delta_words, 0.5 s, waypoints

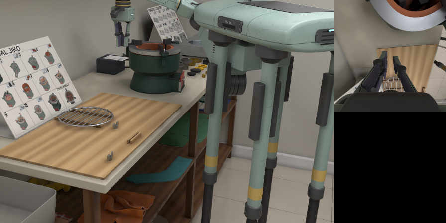R -176 370 1829, -1 100 1, 90 1 -43, 15. Base. Camera 606, 1 35 94, 100 -3 0

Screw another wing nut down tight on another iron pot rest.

R down 30 near 140 ccw 40 B500500500
